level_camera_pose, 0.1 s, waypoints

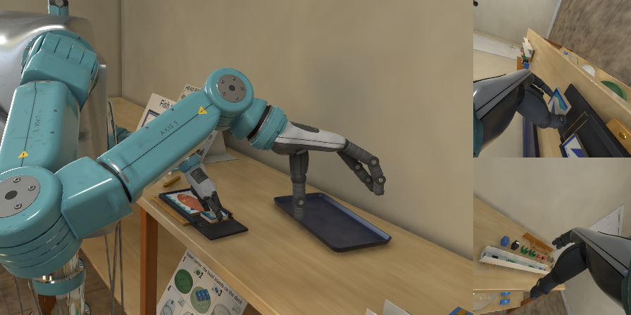R 163 239 600, 41 91 -9, 91 -40 10, 96, tips 15 -12 123, 21 106 124, 4 106 125. L -30 510 1120, 34 91 25, -58 -1 82, 32, tips 15 -15 124, 14 -79 125, 7 -45 63. Base. Camera 572, 2 29 96, 100 -7 0
R541560400541591491591460510096t500500500i500500500m500500500 L492628530534591525442499582032t500500500i500500500m500500500 B500500500

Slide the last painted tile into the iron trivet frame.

L493628530534591524442500581018t501486498i501514498 B500499500
